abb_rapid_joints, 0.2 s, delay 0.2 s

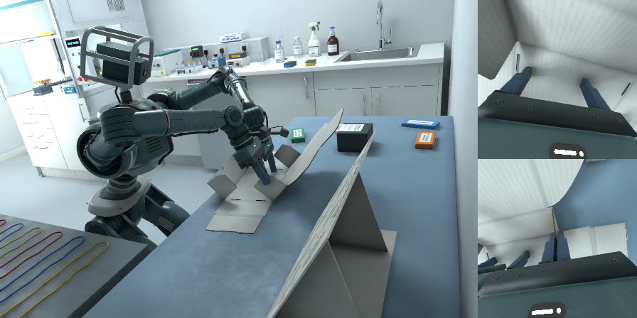R joints 123 38 -123 100 -87 64 -118, 546 -195 76, 40 -3 -92, -6 -100 0, 3. L joints 111 -1 -118 72 113 -68 62, 520 -40 16, 15 -1 -99, -4 -100 0, 96. Torso joints 244. Base. Camera 792 -1138 546, -30 88 -37, 95 26 -15
T_ROB_R: MoveAbsJ [123.3,38.3,-122.7,100.2,-87.4,63.9,-117.9], vmax, fine, tool0;
T_ROB_R: g_MoveTo 3.4;
T_ROB_L: MoveAbsJ [111.5,-0.6,-118.3,72.0,113.1,-67.9,62.3], vmax, fine, tool0;
T_ROB_L: g_MoveTo 95.7;
Set_torso [243.7];
Set_base [0.0,0.0,0.0];

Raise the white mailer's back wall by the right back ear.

T_ROB_R: MoveAbsJ [123.1,41.1,-125.0,110.5,-93.4,62.1,-110.2], vmax, fine, tool0;
T_ROB_R: g_MoveTo 3.9;
T_ROB_L: MoveAbsJ [110.3,-0.7,-119.3,71.7,112.5,-66.9,63.1], vmax, fine, tool0;
T_ROB_L: g_MoveTo 95.9;
Set_torso [242.0];
Set_base [0.0,0.1,0.0];
